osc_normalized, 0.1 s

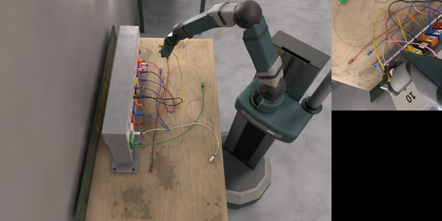R 96 -595 253, -40 -77 -50, 64 16 -75, 3, tips 18 34 106, 19 58 108, 6 45 63. Base. Camera 906 157 1340, -40 -36 -84, -67 74 0

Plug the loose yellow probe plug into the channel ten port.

[0.059, -0.058, 0.013, 0.013, 0.050, 0.102, 1.00, 0.003, 0.006, -0.006, 0.003, -0.006, -0.006, 0.000, 0.000, 0.000, 0.000, 0.000, 0.000]
